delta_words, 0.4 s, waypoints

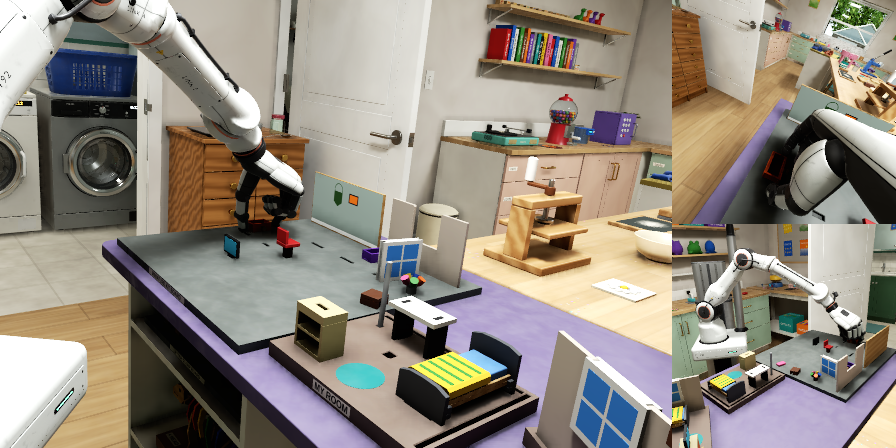R -132 341 1223, -16 96 23, 78 -1 63, 38, tips 21 26 176, 21 107 178, 9 62 105, -14 57 94, -30 55 85. Base. Camera 378, 2 26 96, 100 -10 0

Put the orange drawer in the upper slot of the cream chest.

R right 0 tipaway 0 close 7t500505500i500495500m500501500r500500500l501500500 B500500500
